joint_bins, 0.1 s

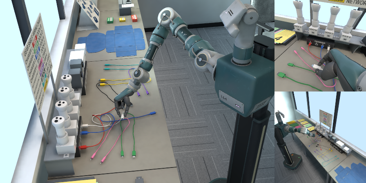R joints 29 110 -74 120 -3 -12 143, 382 -433 116, 27 40 -88, 81 -58 -1, 3, tips 17 33 124, 16 58 126, 7 45 63, -10 43 56, -22 41 51. Torso joints 672. Base. Camera 1038 721 1168, -45 -69 -57, -82 58 -5

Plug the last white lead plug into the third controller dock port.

121 125 140 131 148 106 128 0 128 128 128 128 128 128 128 128 128 128 128 128 128 128 128 128 128 128 128
